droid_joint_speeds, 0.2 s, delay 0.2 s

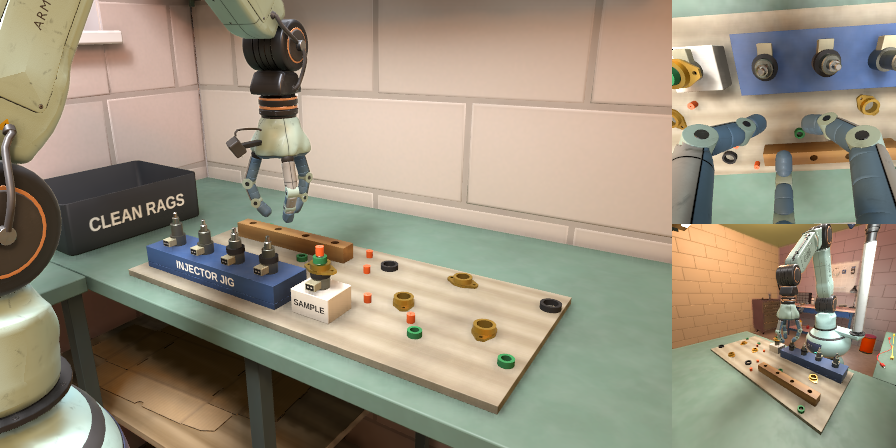R joints -22 14 110 -3 49 -49, 399 165 134, -1 1 -100, 29 96 0, 39, tips 0 -28 146, 24 14 146, -24 14 146. Torso joints 268. Base. Camera -40 -561 398, 57 76 -33, 79 -61 -2

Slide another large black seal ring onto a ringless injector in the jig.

[0.32, 0.46, -0.55, 0.10, 0.06, -0.47, 0.72, 0.000, 0.000, 0.000, 0.000, 0.000, 0.000, 0.000, 0.000, 0.000, 0.000, 0.000, 0.000, 0.00]
